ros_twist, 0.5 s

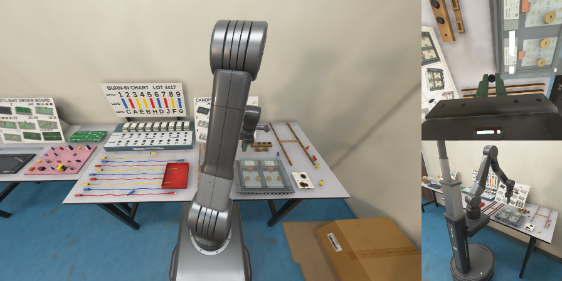R 440 -186 124, 0 0 -100, -100 -1 0, 14. Base. Head 0 45. Camera -87 -1 709, 71 0 -71, 0 -100 0

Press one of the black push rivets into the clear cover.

twist: {linear: {x: -0.102, y: 0.080, z: -0.070}, angular: {x: 0.00, y: 0.00, z: 0.00}}
gripper: {position: 0.007}
cmd_vel: {linear: {x: 0.000, y: 0.000}, angular: {z: 0.000}}
head: {pan: 0.00, tilt: 0.00}
